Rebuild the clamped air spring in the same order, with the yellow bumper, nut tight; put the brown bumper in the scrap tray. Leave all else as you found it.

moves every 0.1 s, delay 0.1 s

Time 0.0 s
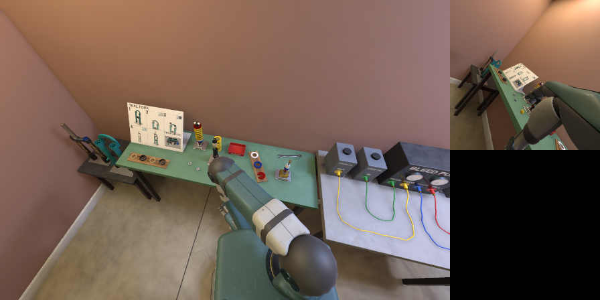C553 R502728319471588537455453576096t515488623i521606624m504606625e499632332

hold
Rm500498500
Ri498500500m500481499
Ri496500500m500456485
Ri495500500m501445462
Rm502459456
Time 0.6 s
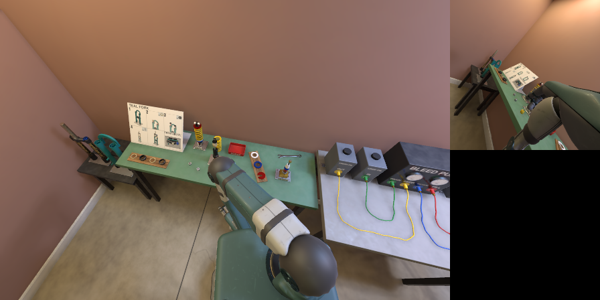C553 R502728319471588537455453576080t515488623i517606624m504561609e499632332

Ri498500500m502483469
hold
Rm500499494
Rt500501500i500499500m500500496
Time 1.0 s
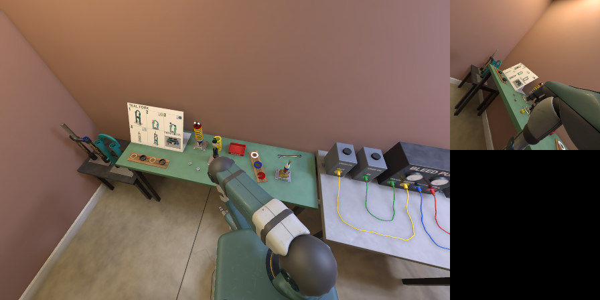C553 R502728319471588537455453576072t515488623i516605624m506544578e499632332

R505498504500502499500t500511501i500489501m500500497
R514494510500506498500t500515501i500488501
R524489518499511497500t500514499i499485495
R533485525499514495500t500511493i500486488
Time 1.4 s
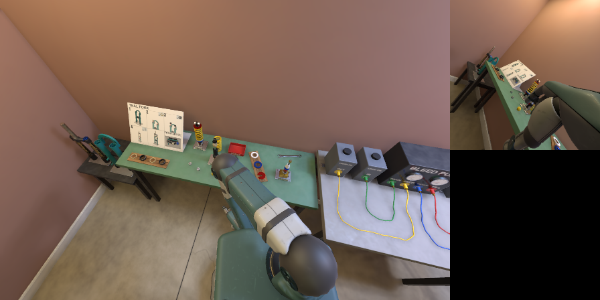C553 R508726323477589539461455580050t515502624i515591624m506544575e506629337

R538483529499516494500t500513484i500487483
R540482531498516494500t500510485i501490488
R541482532497516494500t501511489i501490494
R541482532497515494500t501511496i501490499
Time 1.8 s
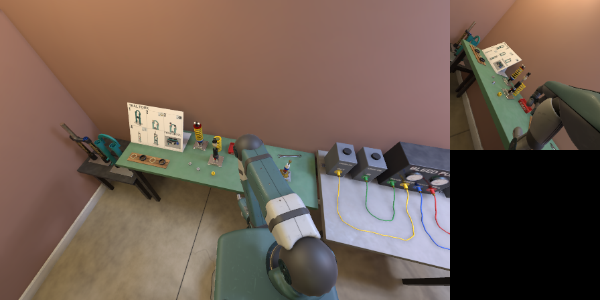C553 R525719336494592540477460589028t516517608i516574608m506544575e526613346

R542482532497513494500t501507498i501495500
R542482532497512494500t500502499i500497500
R542482531496511495500
R542482531496510495500t501500500
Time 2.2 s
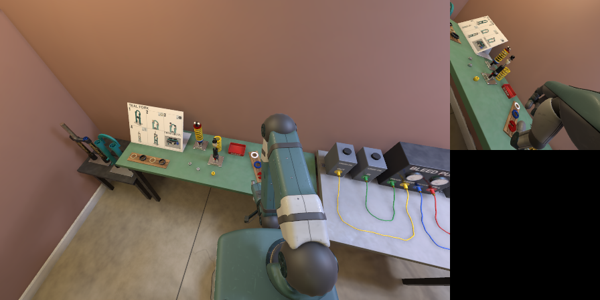C553 R543711350508594535491466594018t517523606i517568608m506544575e546592345

R543482532496509495500t501503500i500499500
R543482532496509496500t500502500i500497499m500500499
R542482532495508496500i500499500
R542481532495506496500t500502499i501497499
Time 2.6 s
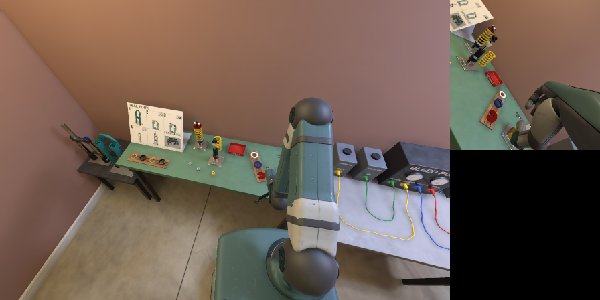C553 R561704363517595527501473596015t517525606i517567607m506544574e559574337

R542481531495505496500t500501500i500501500m500500501
R543482531495505497500
R543482532495504497500
R543482532495503497500
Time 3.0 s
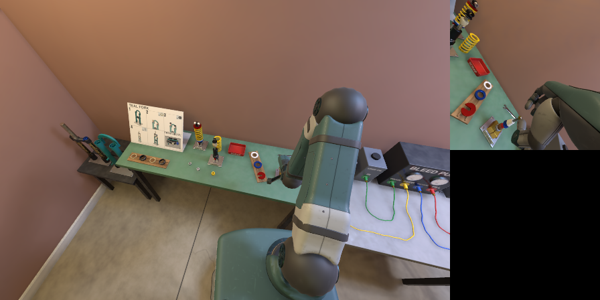C553 R580696377524595518507480598015t517526606i517567607m506544575e566563328

R543482531495503497500
R543482531495503497500
R543482531495502498500
R542482531495501498500
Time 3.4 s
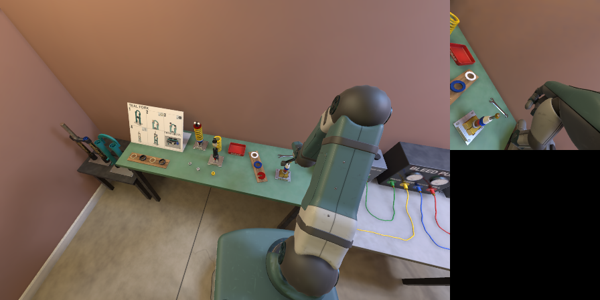C553 R598688390528596509510487599015t517526606i517567607m506544575e571560324

R542482532495501498500
R543483532495501498500
R542483531495500498500
R540483529495500498500
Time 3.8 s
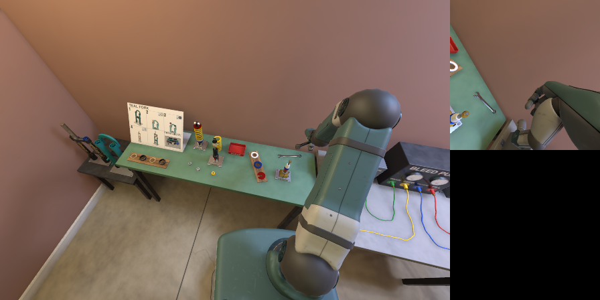C553 R616681403530595501511495599015t517526606i517567607m506544575e576562324

R533486524496500499500
R524490518497500499500
R514494511
R506497504
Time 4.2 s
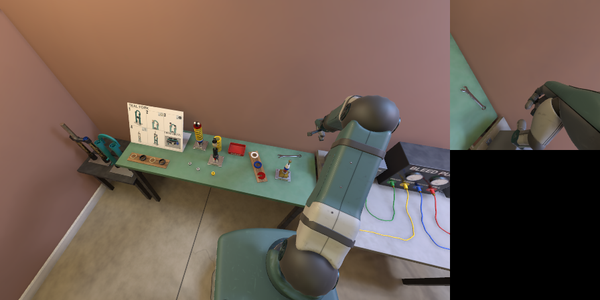C553 R627676411531595497510500599015t517526606i517567607m506544575e579567325

hold
hold
hold
B505500500
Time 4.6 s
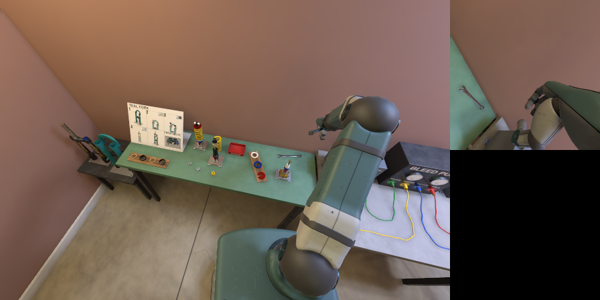C553 R628676411532595497510500599015t517526606i517567607m506544575e580567325

B518500500
B534500500
B544500500
B544500500
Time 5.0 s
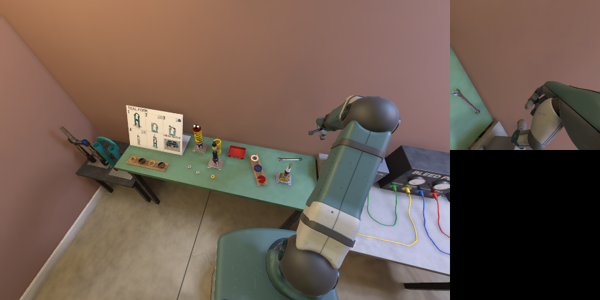C553 R628676411532595497510500599015t517526606i517567607m506544575e580567326

B534500500
B519500500
hold
hold
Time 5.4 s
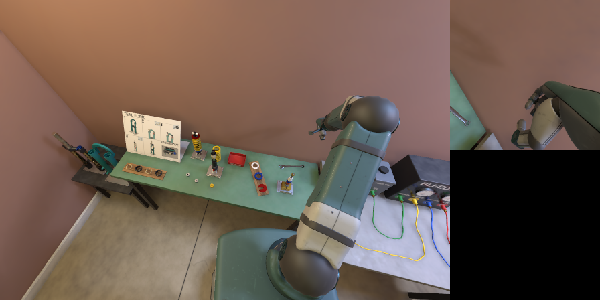C553 R628676411532595497510500599015t517526606i517567607m506544575e580567325

hold
hold
hold
hold
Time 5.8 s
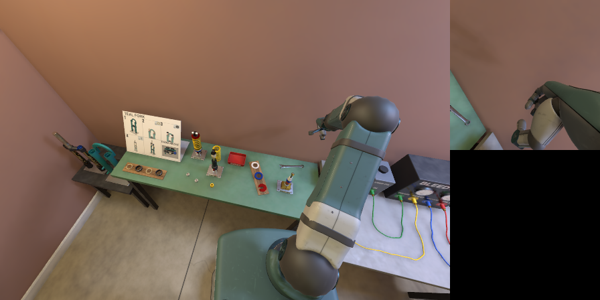C553 R628676411532595497510500599015t517526606i517567607m506544575e580567325

hold
hold
hold
hold
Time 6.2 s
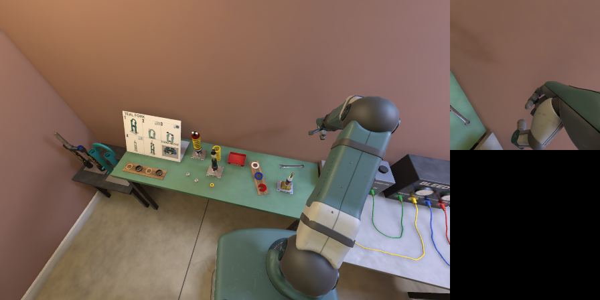C553 R628676411532595497510500599015t517526606i517567607m506544575e580567325

hold
hold
R500502500
R500506500e500506500
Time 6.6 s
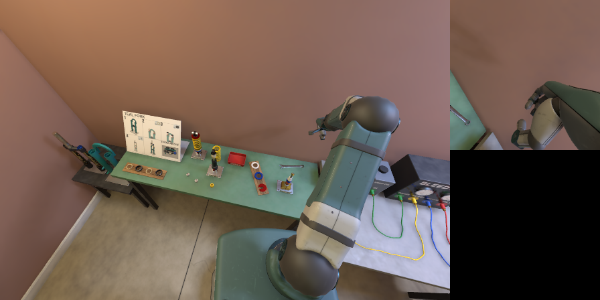C553 R628676411532595497510500599015t517526606i517567607m506544575e580567326

R500511500e500511500
R500515500e500516499
R500518500e500519500
R500522500e500522500
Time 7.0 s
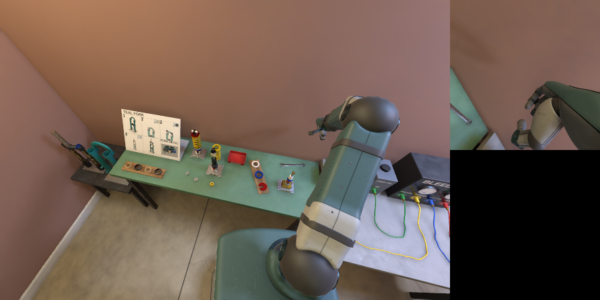C553 R628676411532595497510500599015t517526606i517567607m506544575e580567326

R500525500e501524501
R500526500e501524501
R500524500e501523501
R500522500e500522500
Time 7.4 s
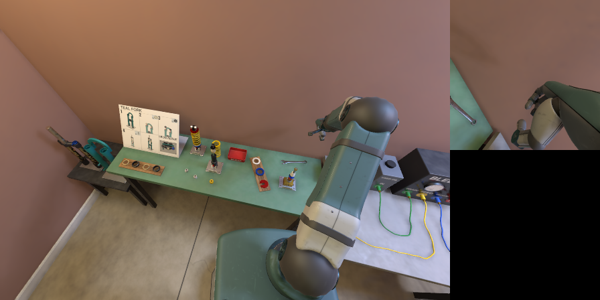C553 R628678411532595497510500599015t517526606i517567607m506544575e580568326

R500521500e500521500
R500519500e500520500
R500520500e500520500
R500520500e500520500
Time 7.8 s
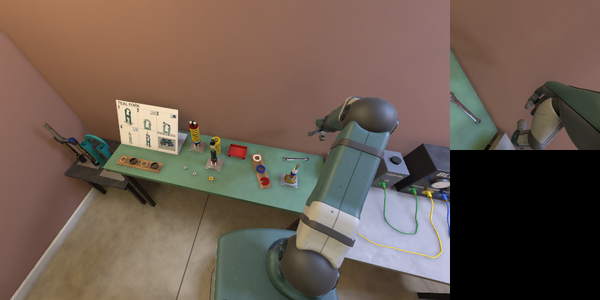C553 R628678411532595497510500599015t517526606i517567607m506544575e580568326

R500519500e500520500
R500520500e500520500
R500520500e500520500
R500520500e500520500
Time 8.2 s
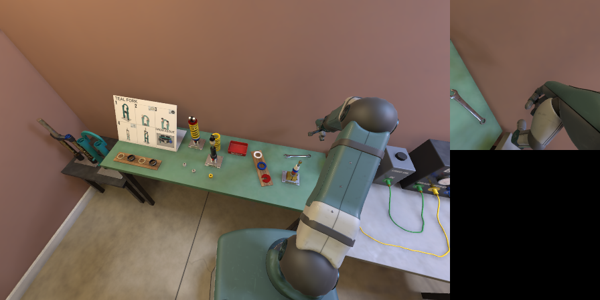C553 R628678411532595497510500599015t517526606i517567607m506544575e580568326

R500519500e500519499
R500520500e500520500
R500520500e500520500
R500519500e500519500
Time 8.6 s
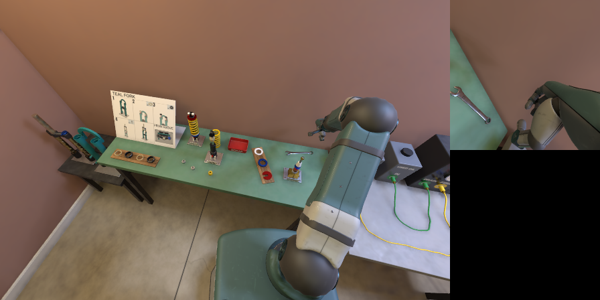C553 R628678411532595497510500599015t517526606i517567607m506544575e580568326

R500518500e500518499
R500519500e500519500
R500519500e500519500
R500519500e500519500
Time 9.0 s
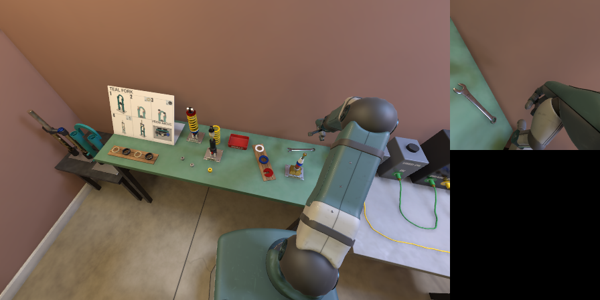C553 R628678411532595497510500599015t517526606i517567607m506544575e580568326

R500518500e500519499
R500520500e500520500
R500520500e500520500
R500519500e500519500
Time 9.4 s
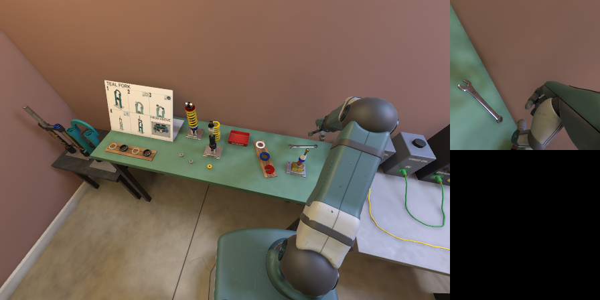C553 R628678411532595497510500599015t517526606i517567607m506544575e580568326

R500518500e500519499
R500518499e499519499
R500516500e499518498
R500511500e499513499
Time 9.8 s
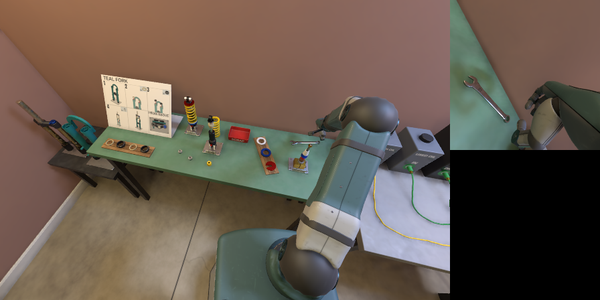C553 R628676411532595497510500599015t517526606i517567607m506544575e580567326

R499506500e499507499
hold
R500501500
hold
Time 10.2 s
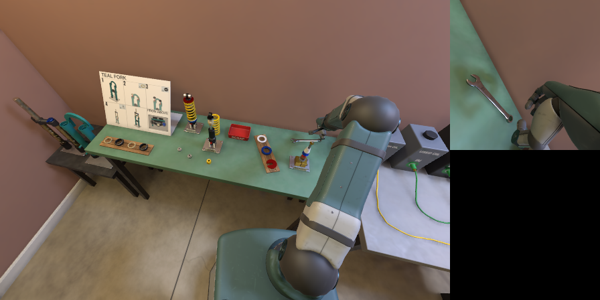C553 R628675411532595497510500599015t517526606i517567607m506544575e579567325

hold
hold
R501508503500499499500
R503516508
R504524512500498499500
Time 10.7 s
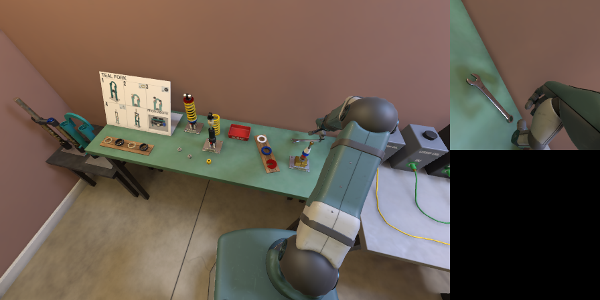C553 R628679413532595497509500600015t517526606i517567607m506544575e580570327

R504527513500497498500
R503524511500497498500
R502517509
R501509505
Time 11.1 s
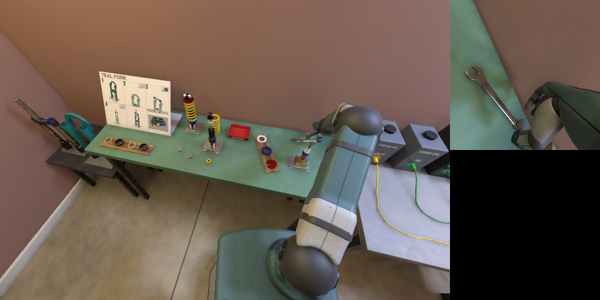C553 R630688418535594498506500600015t517526606i517567607m506544575e582579331

hold
hold
hold
hold
R500507500
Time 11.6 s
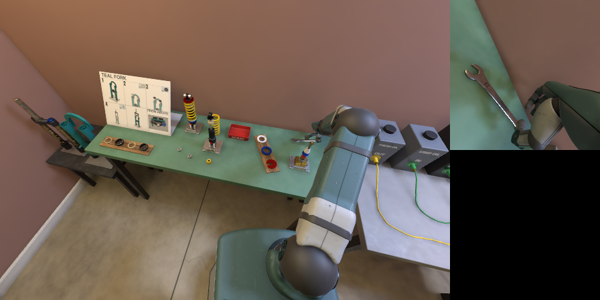C553 R630689418535594498506500600015t517526606i517567607m506544575e582580332

R500514501
R500519502
R499520501
R500516501
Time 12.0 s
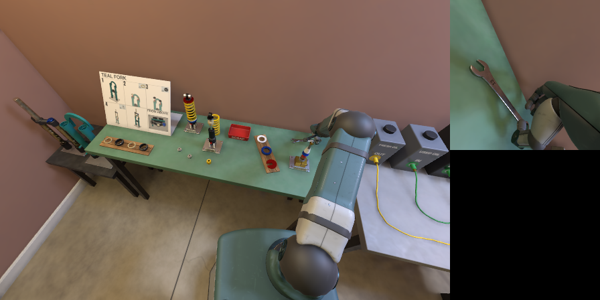C553 R630696419534594498506500600015t517526606i517567607m506544575e583585334

R500510500
R500505500
hold
Ri500500501
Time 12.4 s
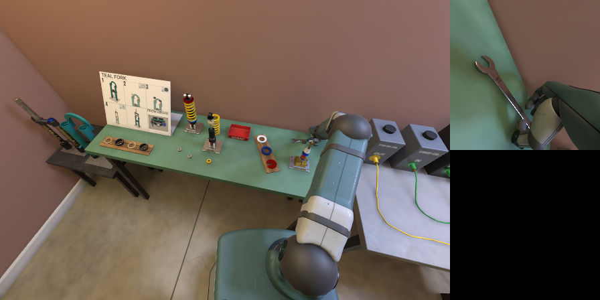C553 R630698419535594498506499600015t517526606i517567607m506544575e583587335

hold
Rt501505500i500496501
hold
Ri500496501
Ri500496501
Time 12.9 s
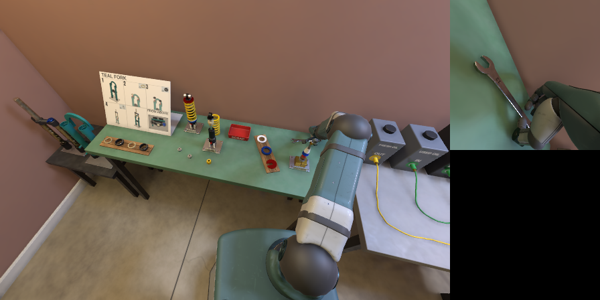C553 R630698419535594499506499600009t518530606i518564607m506544575e583587335

Ri500496501
Rt500502500i501496500
Rt500503500i501496500
Ri500496501
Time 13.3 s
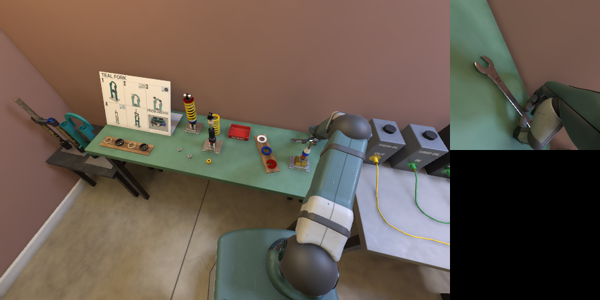C553 R630698419535594499506499600004t518532606i519560607m506544575e583587335

Rt500503500i500496501
Rt500499500i500501501
Rt500501499i500499499m500500499
Rt501503498i501497498m500500497
Ri500497499
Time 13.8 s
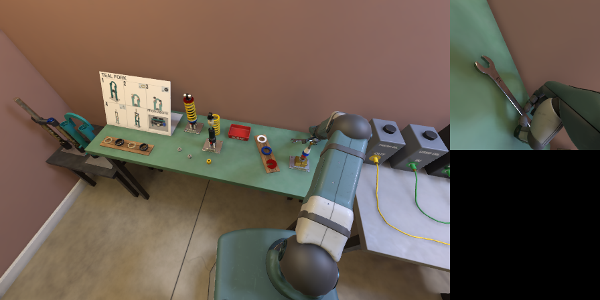C553 R630698419535594499506499600003t517533606i518558607m506544574e583587335

Rm500500497
Rt500503499i500496499m500500497
Rm500500497
Rm500500497
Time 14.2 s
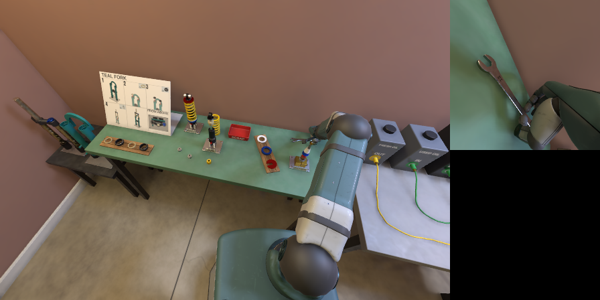C553 R630698419535594499506499600002t518534605i518558607m506544570e583587335

hold
R500503498499501501500m500500497
R500503498500503503500
R501503497500505505500m500500497
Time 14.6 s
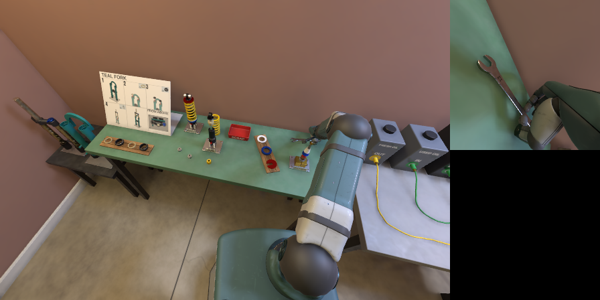C553 R630698419533594498508499600002t518534606i518558607m506544566e583587334

R501503497500506506500
R501503496500507506500m500501498
R501504496501508506500
R501504496501508506500
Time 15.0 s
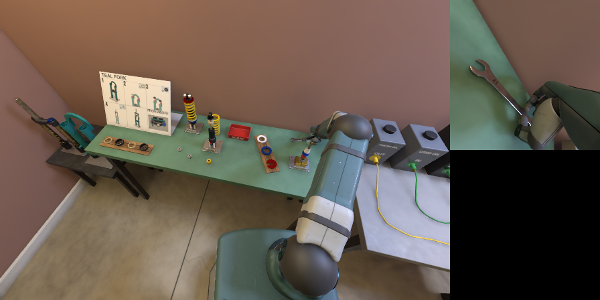C553 R630698418524597496518499598002t517534606i518558607m506545564e584587334

R500503496500508506500
R500503496500508506500
R501504497501508506500
R501504496501508506500
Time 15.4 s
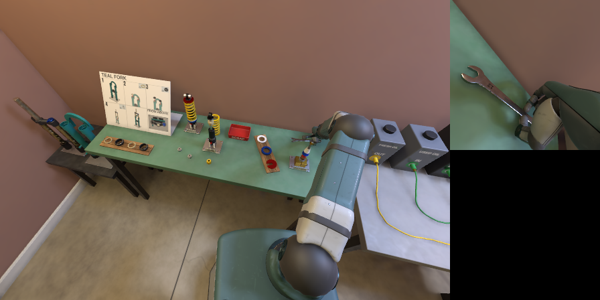C553 R629699418515599496529499596002t517535605i518558607m506545564e585587334

R501503496501508506500
R501503496502508506500
R501503496502508505500
R501503496502508505500t501502500m500500501
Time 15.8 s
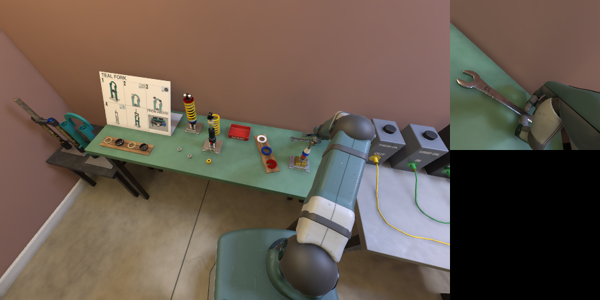C553 R629699417507600498540499592002t517535605i518558607m506545564e585587333

R501503496502508505500
R501503496502508505500
R501503496502508506500
R501503496502508505500
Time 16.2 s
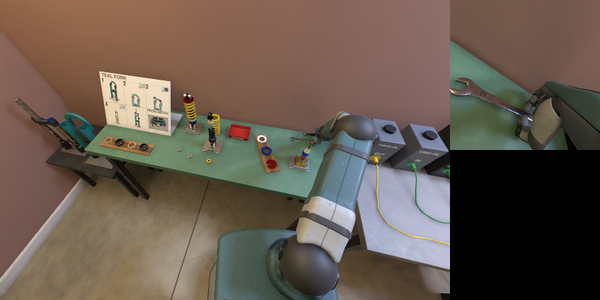C553 R629699416500600501551499586002t517535605i518558607m506545564e586586333

R500503496502508505500
R500503496502507504500
hold
R500503498500502501500
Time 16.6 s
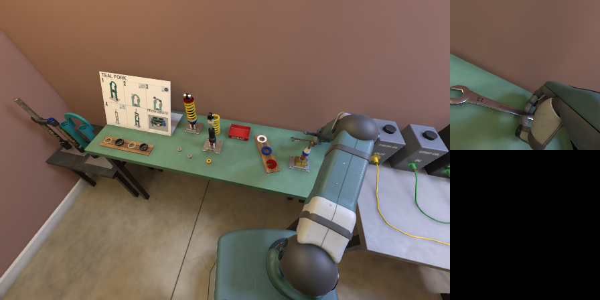C553 R629699415495600504558500582002t516535605i518558607m506545564e586586333

hold
hold
R500500500500500500500
hold
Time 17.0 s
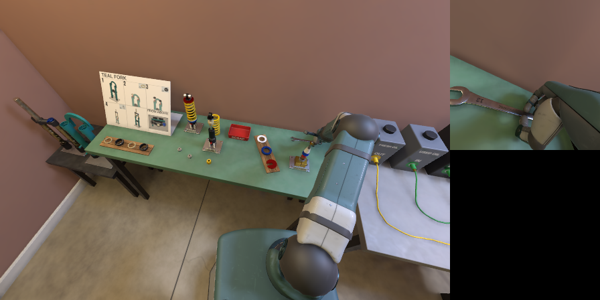C553 R628699415494600504558500581002t516534606i518558607m506545564e586585332

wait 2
Rt502502500i501497499m500500501
R500502499t501501500i500499500
R501503499t500499500i500501500m500500499
R500504499t500497501i500503500m500500499
R500503499t499495502i499505500
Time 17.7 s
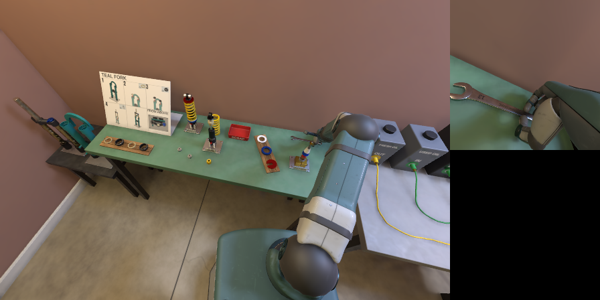C553 R629699415494600504558500581004t517533606i519559607m506545564e586586332

Rt500492501i499509500m500499504
Rt500491502i498510501m500499507
Rt501490503i499508501m500499507
Rt501493501i499505501m500500505
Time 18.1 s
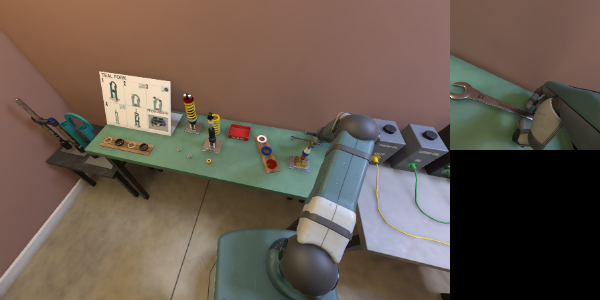C553 R629699415494600504558500581015t516526606i517569607m506543570e586586332

Rt501496501i499502501m500500504
Rt500501500i500499500m500500502
R500498500t500505499i500496499m500500498
R499491500i501495499
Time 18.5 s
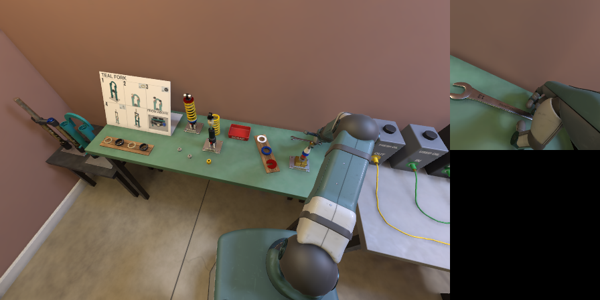C553 R628699415494600504558500581016t517525606i517569607m506543573e586585332

R495484503499500501500t501504499m500500497
R489482506498500503500m500500497
R488485508497500503500t500498501i499502501m500500503
R490490507497500503500
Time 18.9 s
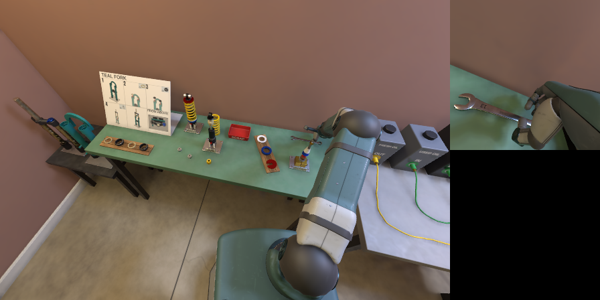C553 R625692417491600502558504581011t518529605i518566607m506543570e584581332

R494495505
R497498502
hold
hold
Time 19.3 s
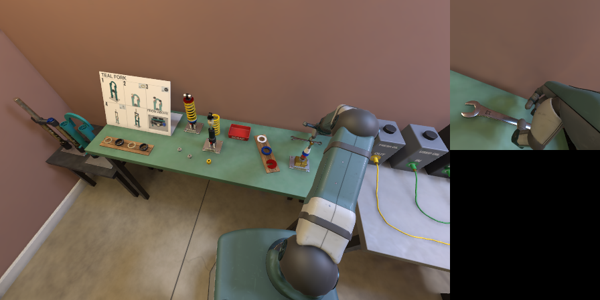C553 R623691418489599500558506581014t517527606i517568607m506543574e583581332

hold
R498507500498495497500
R497513499497490495500
R496517498496489494500
R497517498497490494500
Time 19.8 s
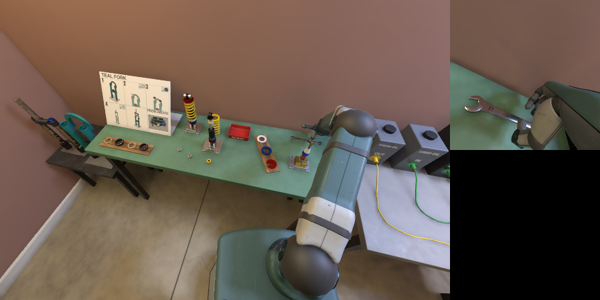C553 R622694417494600496551506586014t517527606i517568607m506543574e582584333

R498514499498493496500
R499510500
R500505500
hold
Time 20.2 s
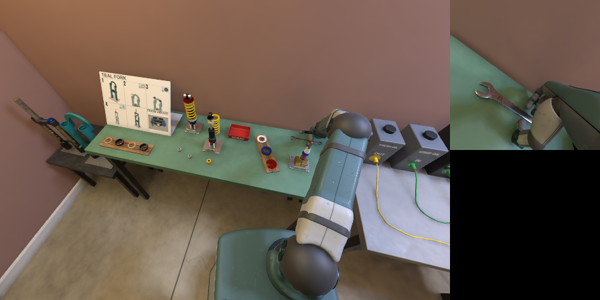C553 R622699418499600494544505590014t517527606i517567606m506543574e583586335

Ri500501502
hold
Ri499502503
R499503499
hold
Ri499503502
R500503499
hold
Ri499503502
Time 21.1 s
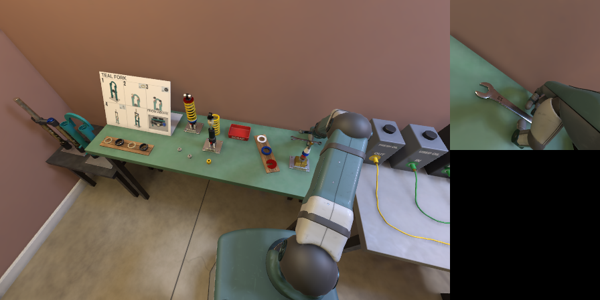C553 R622699417499600494544505590014t517527606i517567607m506543574e583586334

Rt500505500i500497502
R500502500i500496501
Ri501495500
R499501499i501495500
Rt500501500i500495500
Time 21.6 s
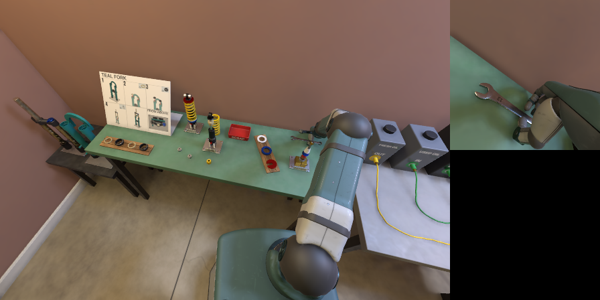C553 R622698417499600494544506590007t517532606i518562608m506543574e582586334

Rt500501500i500495500
Rt500502500i500495500
R501500499t500503500i500495500
Rt501500500i500500501
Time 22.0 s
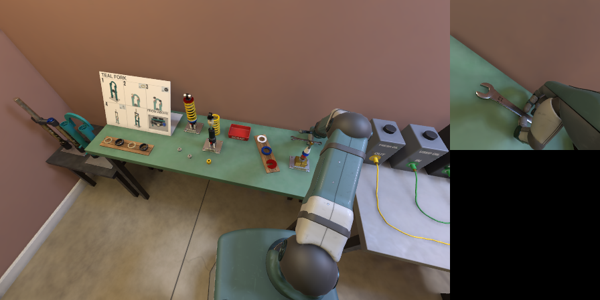C553 R622698417499600494544506590003t517533607i518557608m507543574e582586334

Rt501501499i501498499
Rt501503498i501497498m500500497
R500500500
Rt500504499i500496498m500500497
